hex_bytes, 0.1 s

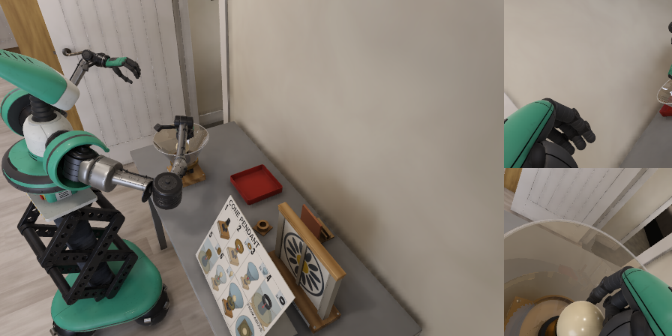R -285 964 1226, -1 100 1, -22 -1 98, 34, tips 14 13 124, 16 78 125, 6 45 63, -10 42 57, -21 41 52. L -547 803 1532, 62 77 -11, -76 63 13, 35, tips 15 -22 124, 21 -72 125, 4 -72 125, -12 -72 121, -28 -75 109. Base. Camera 1141, 1 66 75, 100 -2 0

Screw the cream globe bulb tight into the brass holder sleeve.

7FF8008077FC800905CF58008008008008008008008008007FC8107F4800800800800800800800800800A33800800800800800800800800800800800800800800800800800800
